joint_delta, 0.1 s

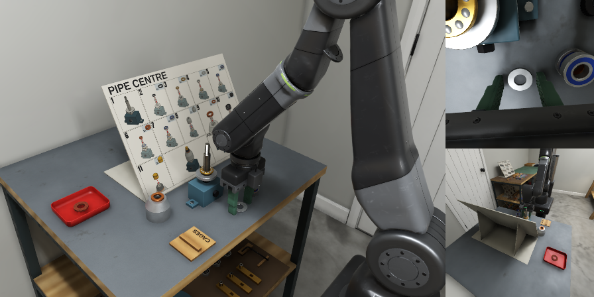R joints -6 32 109 0 38 6, 438 -25 13, 0 0 -100, 0 -100 0, 48. Torso joints 419. Base. Camera 12 556 598, 56 -65 -51, -74 -67 5

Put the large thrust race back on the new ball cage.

R501500499500502499460 B500500500
